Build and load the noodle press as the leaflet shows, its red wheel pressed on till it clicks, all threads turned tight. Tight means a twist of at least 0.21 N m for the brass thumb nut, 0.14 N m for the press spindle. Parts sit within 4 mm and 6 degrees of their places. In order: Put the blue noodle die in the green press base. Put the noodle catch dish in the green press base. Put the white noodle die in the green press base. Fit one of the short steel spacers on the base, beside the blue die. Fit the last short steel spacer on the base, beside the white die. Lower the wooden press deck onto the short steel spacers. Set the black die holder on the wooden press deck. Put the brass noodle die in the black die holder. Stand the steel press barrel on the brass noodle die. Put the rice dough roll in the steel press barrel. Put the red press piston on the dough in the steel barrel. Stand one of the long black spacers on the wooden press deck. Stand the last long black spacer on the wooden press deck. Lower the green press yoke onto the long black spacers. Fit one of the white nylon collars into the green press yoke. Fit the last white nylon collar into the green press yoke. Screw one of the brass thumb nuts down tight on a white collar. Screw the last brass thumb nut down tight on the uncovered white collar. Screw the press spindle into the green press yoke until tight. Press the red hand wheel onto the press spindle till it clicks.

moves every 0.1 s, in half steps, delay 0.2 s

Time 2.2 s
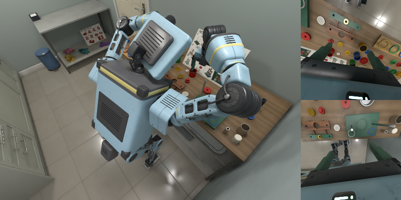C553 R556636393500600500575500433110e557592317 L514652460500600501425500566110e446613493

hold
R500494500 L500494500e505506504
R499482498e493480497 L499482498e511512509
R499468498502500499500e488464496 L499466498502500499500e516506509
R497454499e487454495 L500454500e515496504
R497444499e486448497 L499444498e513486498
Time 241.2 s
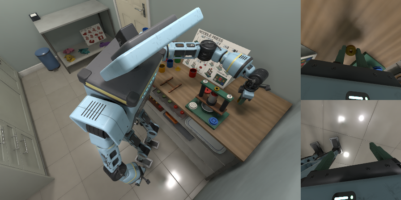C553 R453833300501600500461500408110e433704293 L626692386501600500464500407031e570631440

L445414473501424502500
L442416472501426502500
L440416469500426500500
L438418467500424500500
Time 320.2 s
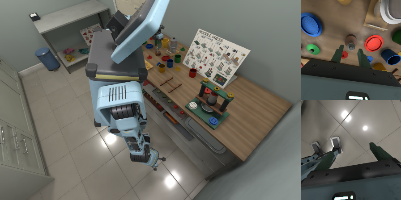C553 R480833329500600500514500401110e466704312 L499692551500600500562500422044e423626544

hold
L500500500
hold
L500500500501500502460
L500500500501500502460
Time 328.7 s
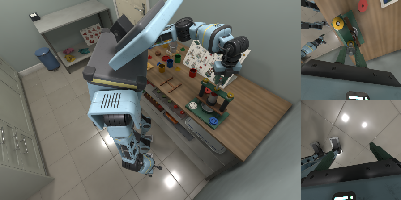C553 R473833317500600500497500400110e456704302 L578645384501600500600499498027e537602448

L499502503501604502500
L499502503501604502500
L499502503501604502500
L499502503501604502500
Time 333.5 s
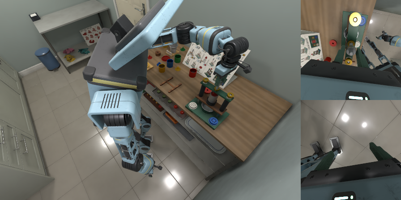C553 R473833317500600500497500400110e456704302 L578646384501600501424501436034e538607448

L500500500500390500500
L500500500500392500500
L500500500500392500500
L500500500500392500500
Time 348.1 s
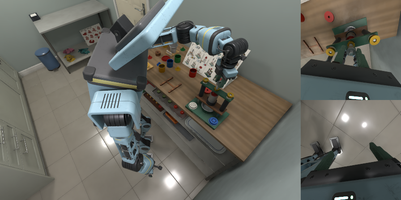C553 R473833317500600500497500400110e456704302 L578647384501600500527500404034e538606449

L500500500500390500500
L500500500500390500500
L500500500500392500500
L500500500500400500500
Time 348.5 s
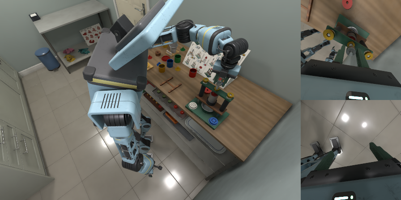C553 R473833317500600500497500400110e456704302 L578647384501600500589499455034e537605449

L500500500500436500500
hold
hold
hold
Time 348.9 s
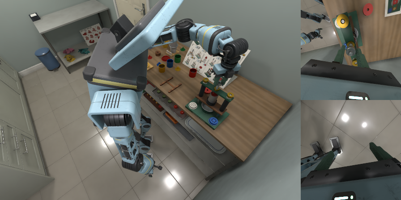C553 R473833317500600500497500400110e456704302 L578647384501600500598499521034e537604449

L498500501500500500493
hold
L500500500500500500493
hold
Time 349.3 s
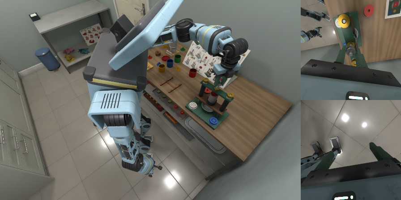C553 R473833317500600500497500400110e456704302 L578647384501600500597499523028e537604449

hold
L500500500500500500493
L500500500500526500504
L500500500500570500500
L500500500500598500500
L500500500500606500500
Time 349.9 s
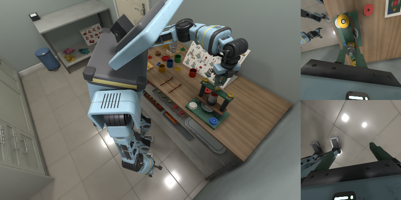C553 R473833317500600500497500400110e456704302 L578647384501600500599499515027e537604449

L500500500500608500500
L498500501500610500500
L498500501500610500500
L498500501500608500500
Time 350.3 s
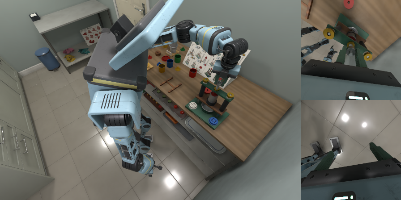C553 R473833317500600500497500400110e456704302 L579647384501600500581499441027e537605449

L498500501500608500500
L498500501501610502500
L498500501501608502500
L497500502500608500500
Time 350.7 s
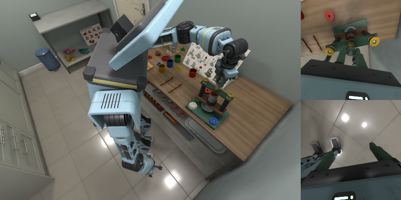C553 R473833317500600500497500400110e456704302 L579647384501600500511500401027e538607449

L497500502500608500500
L498500504501610502500
L498500504501610502500
L498500504501610502500
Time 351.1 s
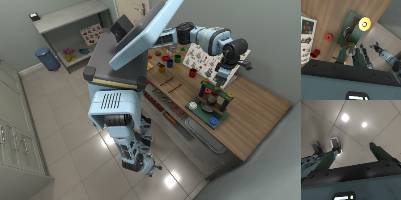C553 R473833317500600500497500400110e456704302 L579647384501600500434501425027e538608449

L498500504501608502500
L498500504503608501500
L501500504503608501500
L501500504501608502500
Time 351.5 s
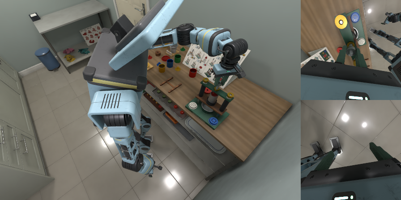C553 R473833317500600500497500400110e456704302 L578648384501600500400501498027e538609449

L501500504500608500500
L501500504500608500500
L501500504501610502500
L502500503501610502500
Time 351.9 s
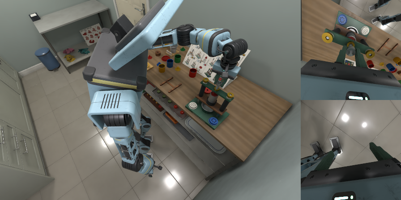C553 R473833317500600500497500400110e456704302 L578648384501600500430501572027e538610449

L502500503500608500500
L502500503502608499500
L501500502502608499500
L501500502500608500500
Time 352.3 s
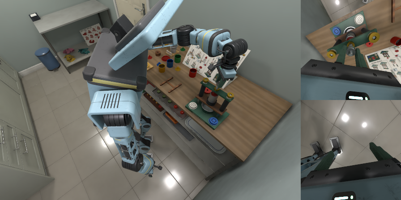C553 R473833317500600500497500400110e456704302 L578648384501600500507500600027e539611449

L501500502500584500500
L501500502502540499500
hold
hold
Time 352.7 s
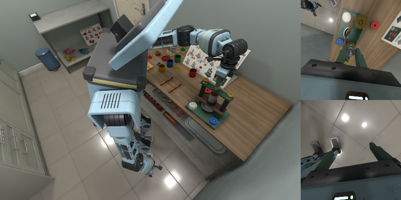C553 R473833317500600500497500400110e456704302 L578648384501600500573500568027e539611449

L501500502500456500510
L501500502500412500507
L501500502502396499500
L499500498502396499500
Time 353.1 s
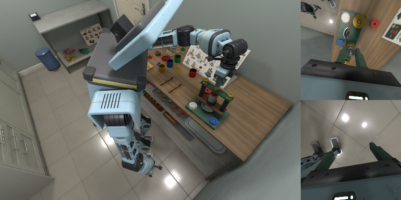C553 R473833317500600500497500400110e456704302 L578648384501600500567500574027e539611449

L499500498500396500500
L500500500500398500500
L500498500500398500500
L500498500499396498500
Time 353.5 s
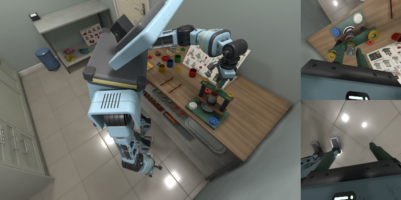C553 R473833317500600500497500400110e456704302 L578648384501600500494500600034e538611448

L500500500499398498500
L500502500500396500500
L500500500500396500500
L500500500500398500500
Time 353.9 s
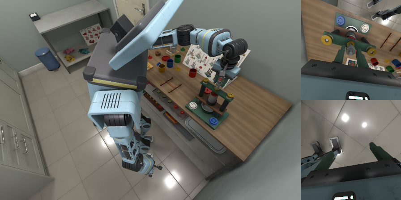C553 R473833317500600500497500400110e456704302 L578648384501600500425501567034e538610449

L500500500500398500500
L500500500500396500500
L500500500500396500500e497488502
L500500500500396500500
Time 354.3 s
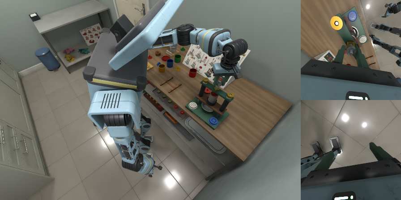C553 R473833317500600500497500400110e456704302 L578648384501600500400501494034e538610449

L500498500500396500500
L500500500500398500500
L500500500502398499500
L500500500502404499500
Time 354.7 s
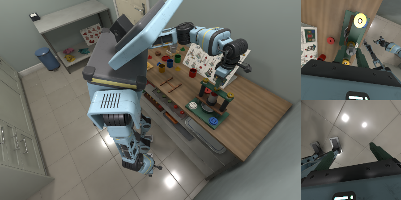C553 R473833317500600500497500400110e456704302 L578648384500600500434500425034e538608449

L500500500500440500500
L500500500500478500500
hold
hold
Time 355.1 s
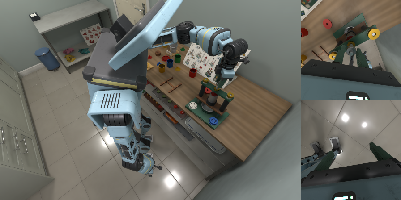C553 R473833317500600500497500400110e456704302 L578648384501600500493500400034e538607449

L502500499500502500493
L502500499500508500500
L502500499500544500493
L500500500500584500500
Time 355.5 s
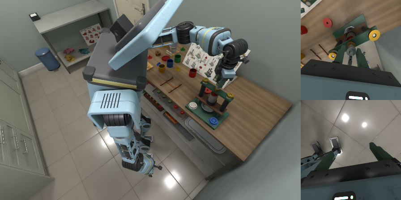C553 R473833317500600500497500400110e456704302 L578648384501600501494501400030e538607448

L500500500500600500500
L500500500500602500493
L501500502500604500504
L501500502500604500500
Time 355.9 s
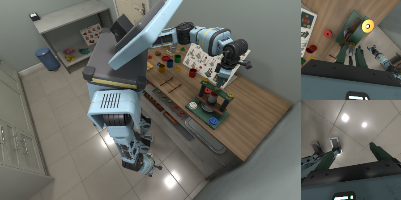C553 R473833317500600500497500400110e456704302 L578648384501600501445501416027e538608448

L501500502500604500500
L501500502501604502500
L501500502501604502500
L501500502501604502500
